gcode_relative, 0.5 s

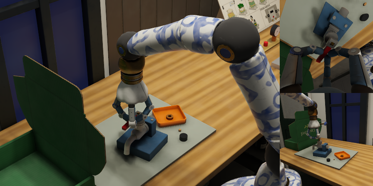R 499 16 136, -1 0 -100, -100 0 1, 11, tips 0 -17 132, 9 8 129, -8 8 130. Base. Camera -108 898 957, 46 -69 -56, -84 -55 -1

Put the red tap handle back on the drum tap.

G91 G1 X-0.2 Y1.0 Z-2.9 A0.0 B0.0 C0.0 S0.0
